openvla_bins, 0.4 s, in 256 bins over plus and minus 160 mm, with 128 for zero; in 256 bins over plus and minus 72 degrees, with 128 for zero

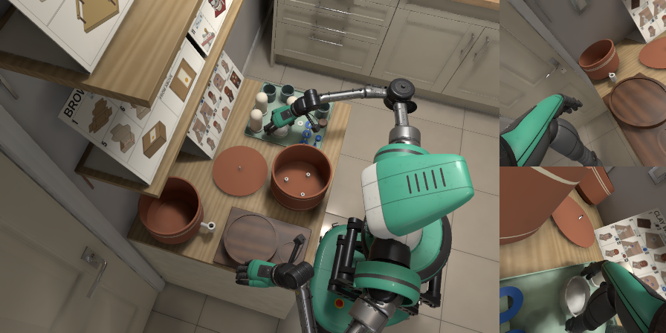R 121 -158 1770, -8 20 98, -94 32 -14, 85, tips 15 -3 124, 24 97 126, 7 96 126, -10 40 66, -22 39 59. L 32 326 1315, 0 43 90, 96 24 -12, 96, tips 15 12 123, 21 -106 124, 4 -106 125, -13 -107 122, -28 -104 102. Base. Camera 1556, 0 -43 -90

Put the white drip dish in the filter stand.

128 129 131 128 128 128 175 128 135 128 128 122 128 128 121 128 128 128 128 128 128 128 128 128 128 128 128 128 255 128 128 128 128 128 128 128 128 128 128 128 128 128 128 128 128 128 128
